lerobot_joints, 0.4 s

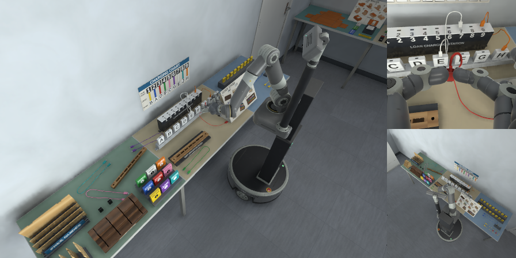R joints -43 23 23 126 118 -79 73, 477 310 281, 83 -24 -51, -26 -96 3, 5, tips 0 -16 158, 30 95 176, 0 12 161, -30 94 177. Torso joints 799. Base. Camera -186 1324 1442, 40 -51 -76, -79 -61 0
{"j1.pos": -42.9, "j2.pos": 22.5, "j3.pos": 23.0, "j4.pos": 126.4, "j5.pos": 117.6, "j6.pos": -79.2, "j7.pos": 73.4, "grip.pos": 3, "thumb_x.pos": 0.0, "thumb_y.pos": -16.2, "thumb_z.pos": 158.4, "index_x.pos": 30.3, "index_y.pos": 94.6, "index_z.pos": 176.0, "middle_x.pos": 0.0, "middle_y.pos": 12.2, "middle_z.pos": 160.9, "ring_x.pos": -30.3, "ring_y.pos": 94.2, "ring_z.pos": 176.7, "t1.pos": 798.6, "forward.pos": 0.0, "left.pos": 0.0, "turn_left.pos": 0.0}

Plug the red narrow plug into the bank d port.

{"j1.pos": -38.3, "j2.pos": 33.9, "j3.pos": 16.7, "j4.pos": 118.3, "j5.pos": 101.3, "j6.pos": -76.3, "j7.pos": 78.4, "grip.pos": 0, "thumb_x.pos": 0.0, "thumb_y.pos": -6.7, "thumb_z.pos": 152.8, "index_x.pos": 30.3, "index_y.pos": 94.6, "index_z.pos": 175.9, "middle_x.pos": 0.0, "middle_y.pos": -3.8, "middle_z.pos": 151.4, "ring_x.pos": -30.3, "ring_y.pos": 93.7, "ring_z.pos": 176.6, "t1.pos": 798.6, "forward.pos": -0.1, "left.pos": 0.0, "turn_left.pos": 0.0}
